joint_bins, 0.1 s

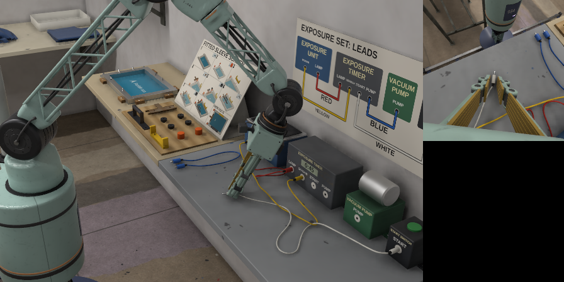R joints 36 39 99 -1 66 -1, 553 -390 30, -33 24 -91, 57 82 0, 22. Torso joints 30. Base. Camera -151 -1519 886, 43 78 -46, 88 -48 0

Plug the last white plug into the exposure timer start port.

128 128 128 128 128 128 32 128 128 128 128
